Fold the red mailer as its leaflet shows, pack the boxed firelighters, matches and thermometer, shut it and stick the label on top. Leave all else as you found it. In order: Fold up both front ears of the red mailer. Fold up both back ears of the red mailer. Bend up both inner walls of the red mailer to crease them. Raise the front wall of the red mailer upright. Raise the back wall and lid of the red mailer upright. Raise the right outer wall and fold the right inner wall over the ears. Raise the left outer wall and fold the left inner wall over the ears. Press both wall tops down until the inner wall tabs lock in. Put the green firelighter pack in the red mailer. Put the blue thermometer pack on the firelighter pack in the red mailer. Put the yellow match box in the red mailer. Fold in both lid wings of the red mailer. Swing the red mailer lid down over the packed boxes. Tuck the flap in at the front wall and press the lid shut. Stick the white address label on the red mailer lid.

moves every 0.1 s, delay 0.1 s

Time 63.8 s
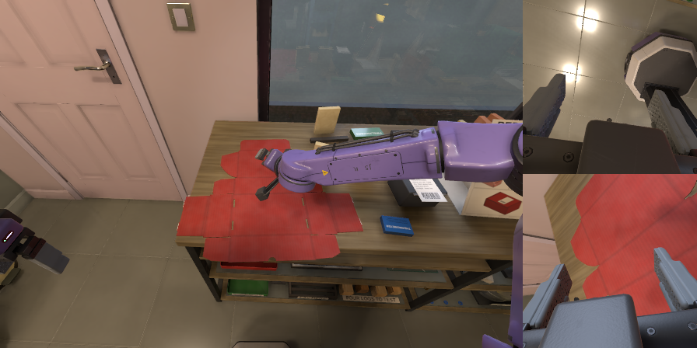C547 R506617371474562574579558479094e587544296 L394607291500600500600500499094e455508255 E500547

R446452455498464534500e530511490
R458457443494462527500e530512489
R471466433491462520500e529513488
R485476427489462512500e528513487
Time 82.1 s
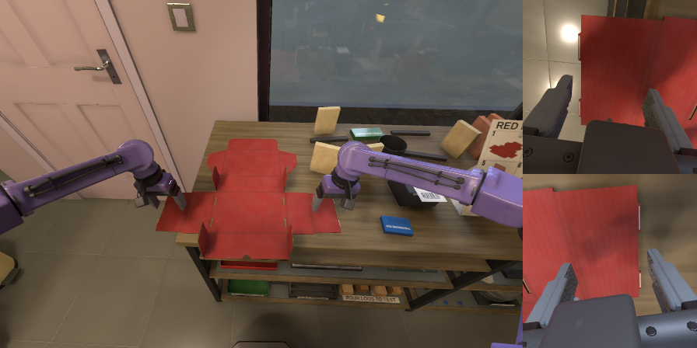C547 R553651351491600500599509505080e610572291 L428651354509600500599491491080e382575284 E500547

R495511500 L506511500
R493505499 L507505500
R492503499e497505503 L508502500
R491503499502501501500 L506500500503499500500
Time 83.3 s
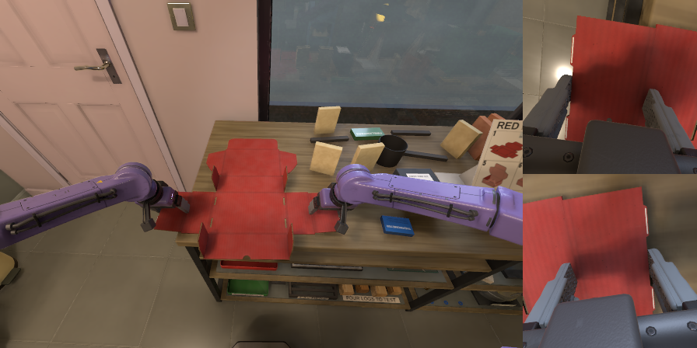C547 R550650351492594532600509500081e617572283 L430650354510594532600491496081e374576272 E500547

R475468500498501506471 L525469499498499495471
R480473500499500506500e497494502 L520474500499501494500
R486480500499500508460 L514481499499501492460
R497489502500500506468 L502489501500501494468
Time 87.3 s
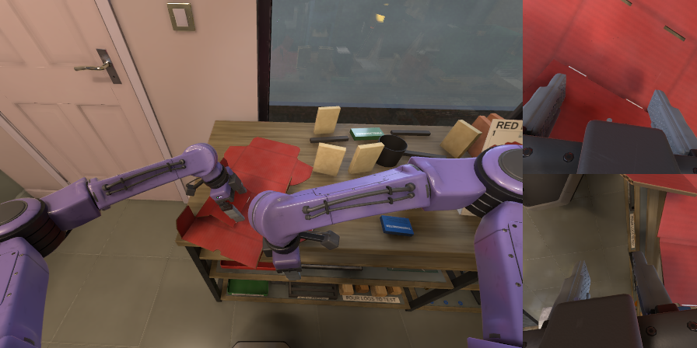C547 R519635302524597499501500600050e588562303 L485646352541591500498501400094e399586298 E500547

R489480516501503504500
R481473533501505509540e500497499
R474477551502507514540e501507501
R471486566502509518540e503519503
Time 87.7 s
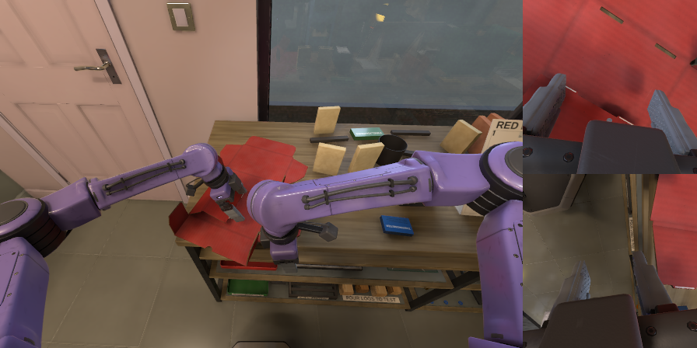C547 R515629308518598499505500600068e588561303 L485646352541591500498501400094e399586298 E500547

R470494575503510520511e497526506
R471505576503511520500e494531507
R473520572503511520500e495539506
R479538558503509518500
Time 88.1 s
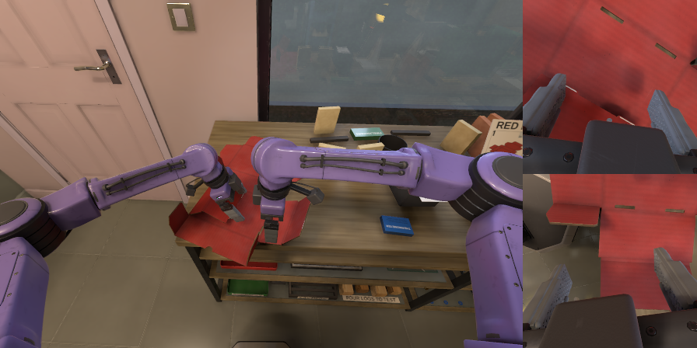C547 R505627332497600501517500599094e586571305 L485646352541591500498501400094e399586298 E500547

R486554541503506512500
R492560523e493539501
R496556512
R498544506501501501500
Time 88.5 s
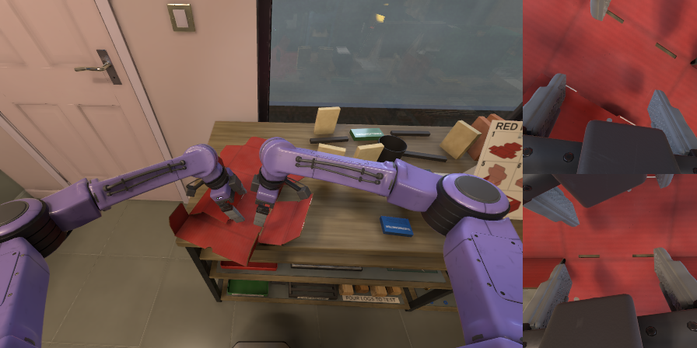C547 R501644345484599503523501597094e584584305 L485647352541591500498501400094e399587298 E500547

R499531503
R499521500
R500513500
R500507500 L498490500500500504486
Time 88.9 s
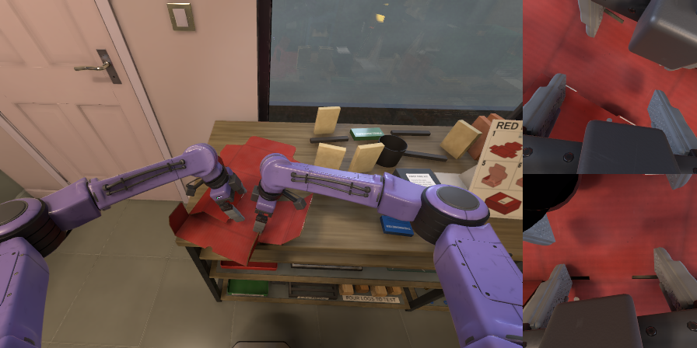C547 R500654347483599504524500597094e583587305 L485646352541591500498501400094e399586298 E500547

R500506500 L495472500500500511500
Re500501500 L491450501500500519500e515460512
Re500505499 L488432501500500526500e523447513
L485430502500491524500e520446508
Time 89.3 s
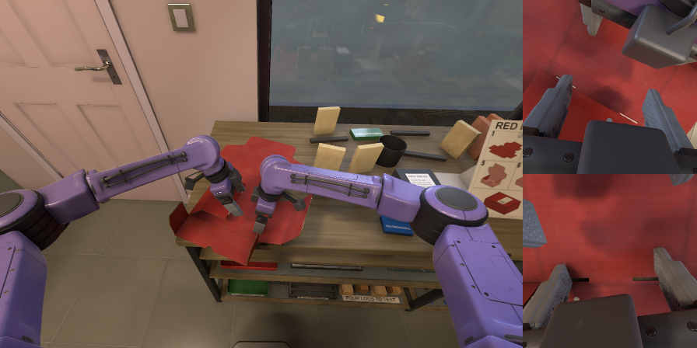C547 R500654347483599504524500597094e583587306 L484639352532595500498501400080e401580300 E500547

L485440502500477516500e510452500
L484454502502464507500e497463492
L483464502503457502500
R503506501500497500500 L481469503504455499500
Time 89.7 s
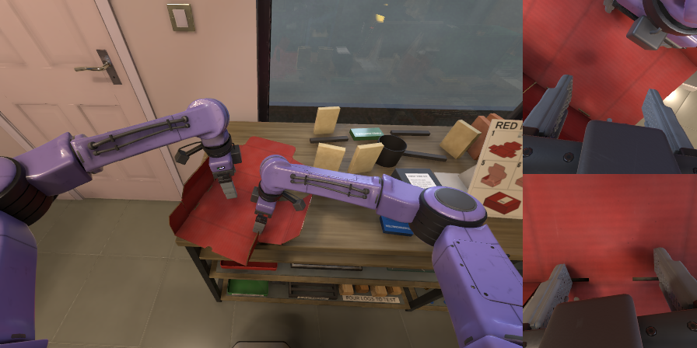C547 R500654347483598504524500597094e583588306 L478617353511599506524503403080e404562300 E500547

R508506504500492500500 L479474503504455498500
R513506508500488500500 L477480503505455497500e484481483
R517506510500485500500 L477486502506456495500e482487483
R519506511500484500500 L477492502506456494500e481490482
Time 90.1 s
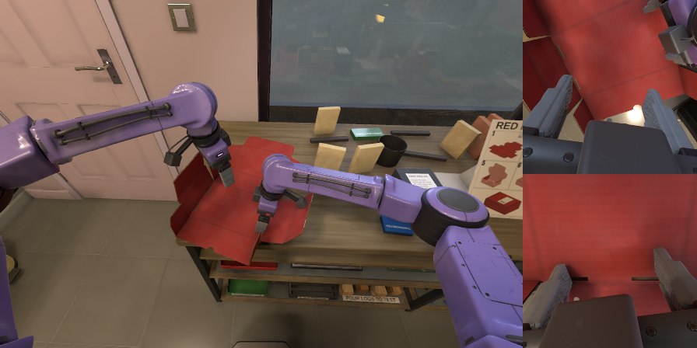C547 R503654348483598503516500599094e585589305 L471608354507598516569507428080e399554295 E500547

R520506511500484500500 L477496502506456493500e482490482
R520506511500484499500 L477499501506456493500e484491483
R520506511500484499500 L477500501507456492500e486492484
R517506509500486499500 L481500501506464494500e489494487
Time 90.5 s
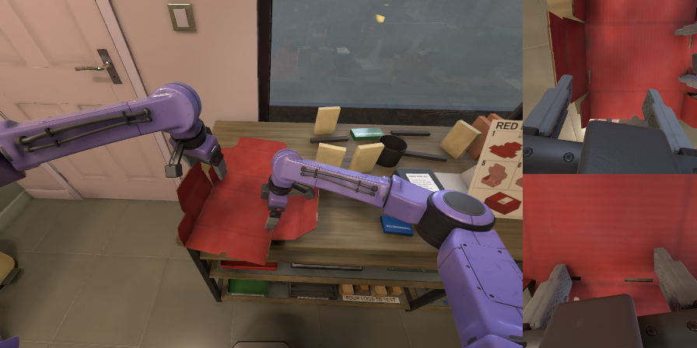C547 R508654351482598500498500600094e587590304 L463606354504596527596504472080e393551289 E500547

L489500502503477496500
hold
hold
L500501501
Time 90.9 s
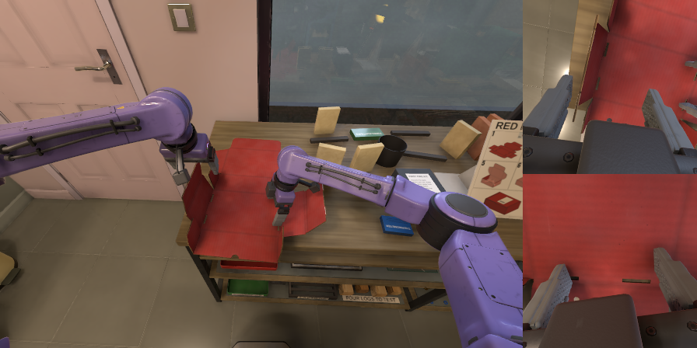C547 R511654353482598498488500599094e587590304 L459606354501595531600500498080e392550287 E500547

hold
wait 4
L502501502
hold
hold
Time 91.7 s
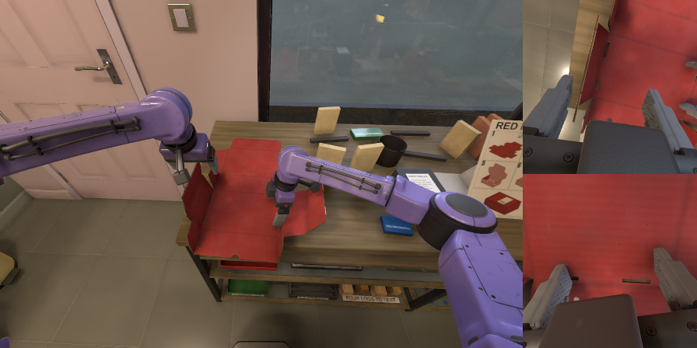C547 R511654353482598498488500599094e587590304 L459606354501595531600500498080e392550287 E500547

L501501502
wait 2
L485509505500503501500
L471519508500506502472
L470532508500507503500
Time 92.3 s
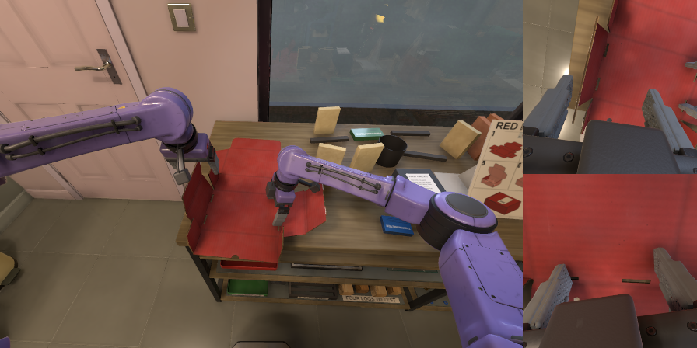C547 R511654353482598498488500599094e587590304 L457608355501595531600500497080e390552286 E500547

L480538506500507503500
L493530503e495514501
hold
L501506501
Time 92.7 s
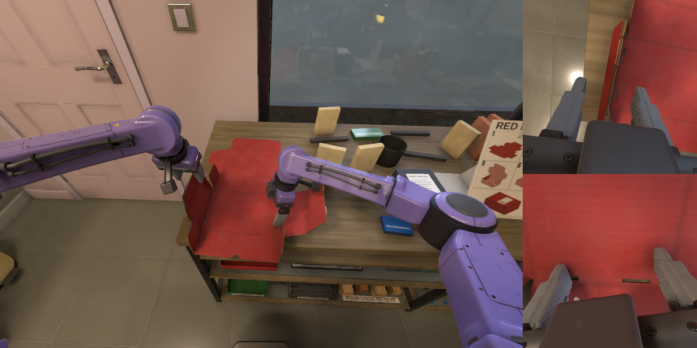C547 R511654353482598498488500599094e587590304 L451618356500595531599503489052e387557285 E500547

L500501501500500500468
hold
hold
L501501501
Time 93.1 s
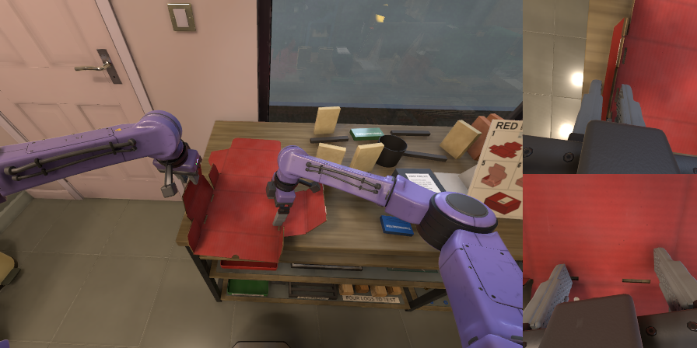C547 R511654353482598498488500599094e587590304 L451619356500595531599503489020e387557285 E500547

L501501501500500500480
hold
L499502501
L489507502500500498500
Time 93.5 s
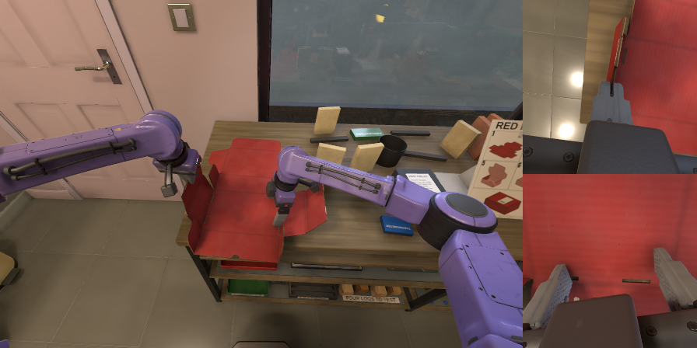C547 R511654353482598498488500599094e587590304 L451619356500595531599503489002e387557285 E500547

L478513504500500497500
R504506501500499499500 L471521504500500497500
R505506502500498499500 L472529502500499498500
R509506503500497499500 L480535499500498498500e488519491
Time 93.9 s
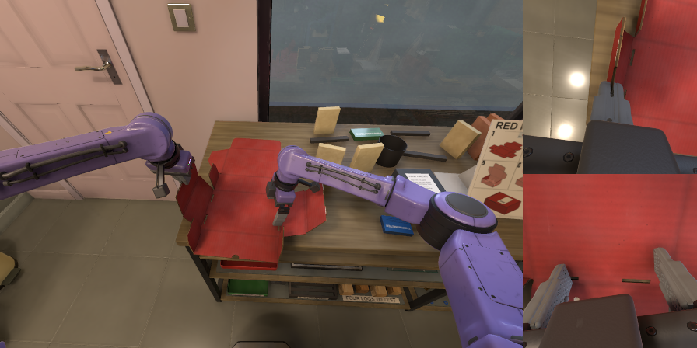C547 R511654353482598498488500599094e587590304 L444622357502595532599501489002e383561282 E500547

R512506504500495500500 L490538496499496499500e492516495
R513506505500495500500 L500536494499496498500e497514500
R512506504500495500500 L505531494499496499500e500510503
R509506504 L507521495499497499500
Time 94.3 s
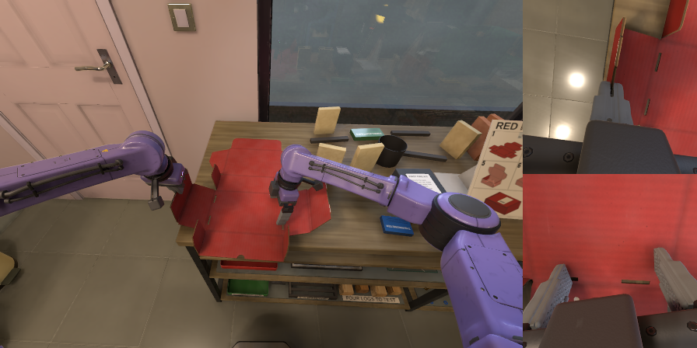C547 R514654354483598497484500599094e589590303 L439633356501595532600501493002e381565280 E500547

R507506503500498500500 L506511496499498498500
R504506502500499500500 L502498498499499494500
L499487499498500489500
L497479500498500485500
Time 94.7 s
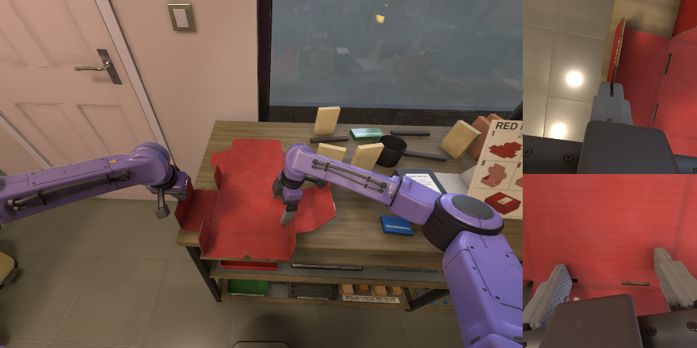C547 R516654355483598497481500598094e589590303 L440636355503595532600498496002e379566279 E500547

L497477500498500484500
L498480501498500488500
L497484501499500494540
L495482501499501499540
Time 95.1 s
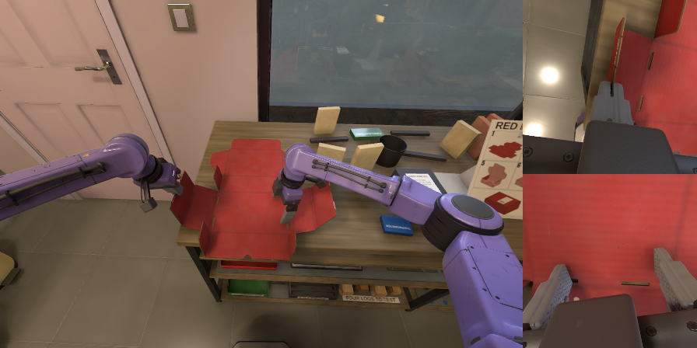C547 R516654355483598497481500598094e589590303 L439628355519593531598481496003e376567273 E500547

L495475501499500501540
L499463501499500501528
L505454501
L514454501e506485505
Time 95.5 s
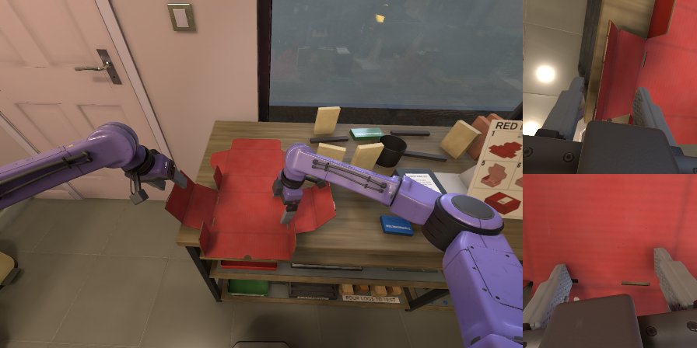C547 R516654355483598497481500598094e589590303 L438619354519593531598481496070e376564272 E500547

L520462500e509485509
L518478500e507491508
L511490501
hold
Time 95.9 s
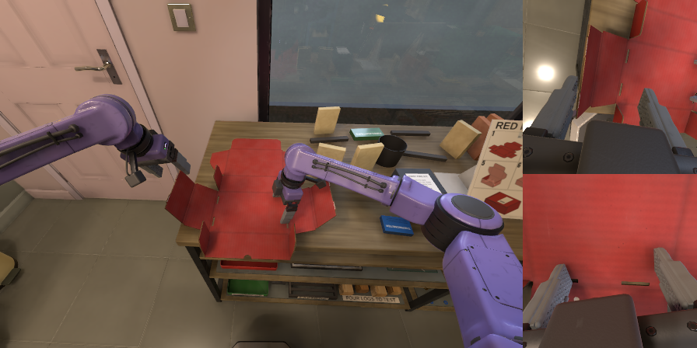C547 R516654355483598497481500598094e589590303 L443607354519593531598481496070e378560275 E500547

hold
hold
R499485498500500499500 L522504501502512501524
R497462495500501497500e502480502 L544507500504524501500
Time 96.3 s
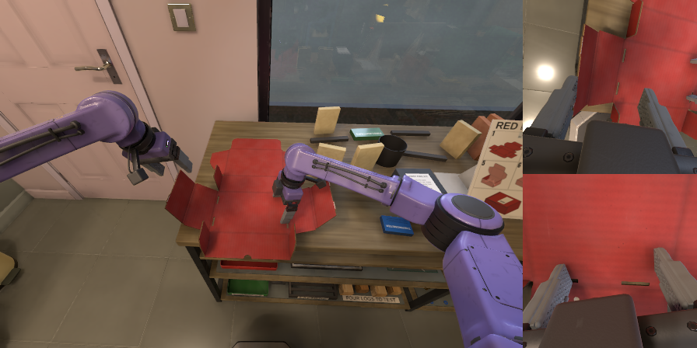C547 R516654355483598497481500598094e589590303 L444607354519593531598481496070e378560275 E500547

R494437490501503493500e498464505 L562509499505537502500
R494427481501506489460e495453505 L567510498507544502500e523505532
R497437461501507486460e499451501 L565516497507549502500e524511533
R503457441501508484462e507456496 L560526498508551501500e526519533
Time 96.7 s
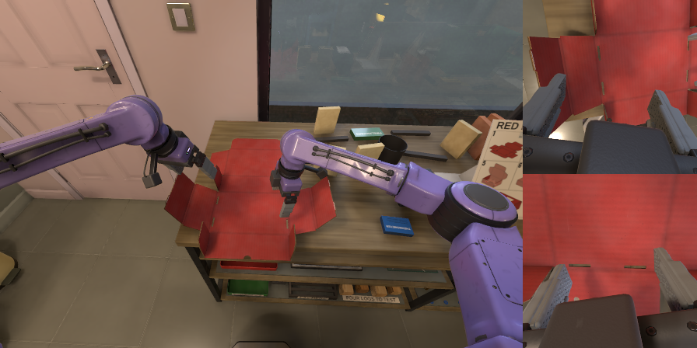C547 R514635351491600498485500599073e588576304 L463610353529592526588485456094e385560285 E500547

R508478425501508484500e511463492 L550539499508551501500e523527530
R513492417501509484500e511466491 L541551499508551501500
R514500413500509484500e504468493 L530559499508551501500
R513505415500509484500e495471496 L522564499507550501500
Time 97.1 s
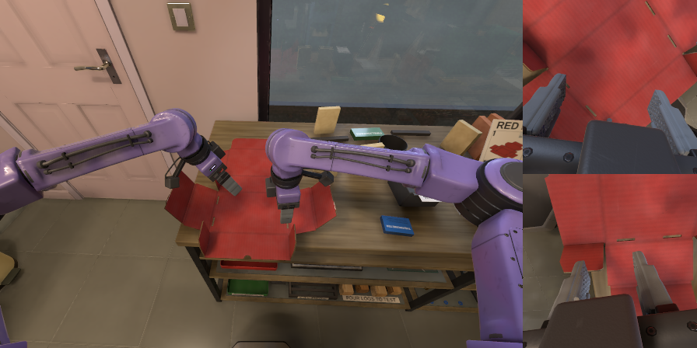C547 R516627327508600501495500600050e592564301 L480623353539591513549492413094e393570294 E500547

R510517427499507486500 L517564499507544501500
R507526443499505490500 L515560499506536501500
R505524465499503494500 L511542499504523501500
R502514482 L506523500
